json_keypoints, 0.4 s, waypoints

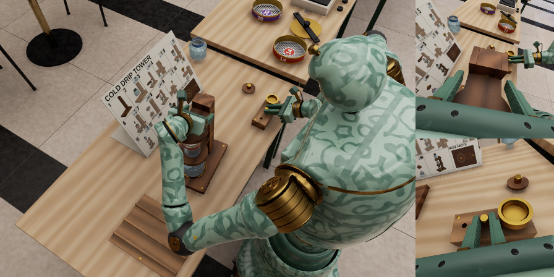R 392 -248 53, 84 21 -50, 24 -97 0, 17. L 472 86 288, 24 -79 -57, -96 -29 0, 77. Base. Camera 16 566 1144, 36 -41 -84, -75 -66 0
{"right": {"points": [290.8, -273.0, 113.6, 387.3, -230.6, 53.3, 395.9, -266.2, 53.1]}, "left": {"points": [443.5, 180.8, 355.8, 425.3, 72.1, 288.0, 518.2, 99.9, 287.8]}, "base": [0.0, 0.0, 0.000]}

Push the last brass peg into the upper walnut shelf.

{"right": {"points": [294.4, -274.3, 150.3, 390.5, -233.3, 89.9, 397.7, -258.9, 89.8]}, "left": {"points": [435.4, 211.4, 374.3, 417.4, 102.5, 306.7, 510.2, 130.4, 306.4]}, "base": [-0.1, 0.0, 0.000]}
